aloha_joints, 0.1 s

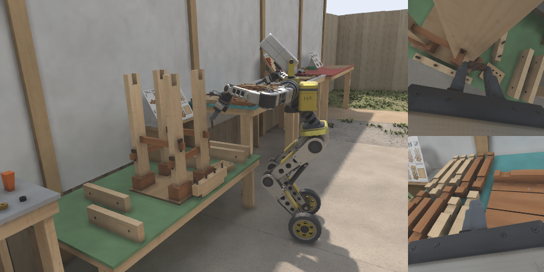R joints -15 79 47 43 -60 72 -68, 386 -739 482, 92 12 -37, 13 -99 2, 0. L joints 101 81 -93 120 -104 67 -137, 466 330 418, 56 -7 -83, -2 -100 8, 31. Torso joints 246. Base. Camera -104 2093 846, 33 -90 -28, -94 -32 -5
[1.766, 1.409, -1.632, 2.096, -1.807, 1.166, -2.397, 0.28, -0.256, 1.382, 0.824, 0.746, -1.046, 1.249, -1.191, 0.00, 0.246, 0.000, 0.000, 0.000]

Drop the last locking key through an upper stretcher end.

[1.763, 1.439, -1.617, 2.007, -1.722, 1.116, -2.673, 0.00, -0.255, 1.383, 0.823, 0.745, -1.046, 1.249, -1.191, 0.00, 0.246, 0.000, 0.000, 0.000]
